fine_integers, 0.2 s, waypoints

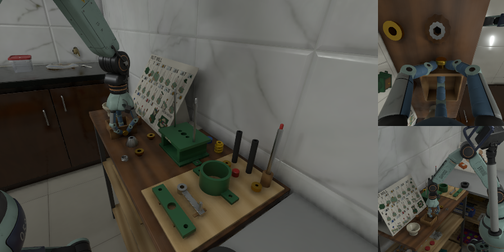R 366 201 33, 1 0 -100, -87 50 0, 18, tips 0 -17 146, 16 9 146, -14 8 146. Base. Camera 196 -485 394, 51 73 -45, 83 -55 4
36553,20146,3317,-15675,27164,-18,1818,0,-1723,14610,1588,918,14597,-1364,777,14626,0,0,0

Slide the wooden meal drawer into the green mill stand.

36551,20144,3381,-15675,27163,-19,299,0,-1368,14542,1241,750,14520,-981,549,14443,1,-3,0
